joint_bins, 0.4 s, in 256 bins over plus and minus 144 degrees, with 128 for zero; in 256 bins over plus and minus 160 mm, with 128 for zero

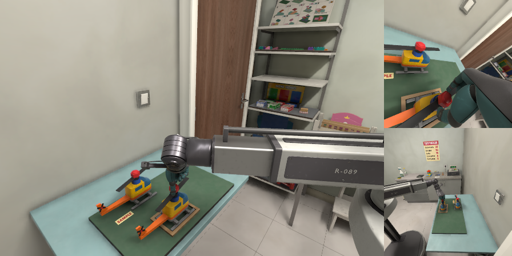R joints -21 89 119 -36 -84 82, 674 127 155, -2 0 -100, 51 -86 -1, 22, tips 15 19 122, 15 76 123, 7 36 83, -8 30 76, -18 32 68. Torso joints 710. Base. Camera 351 610 613, 43 -82 -37, -88 -47 2

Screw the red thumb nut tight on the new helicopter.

134 128 81 145 150 83 59 128 128 128 128 128 128 127 128 131 129 127 127 128 127 129 128 128 128 128
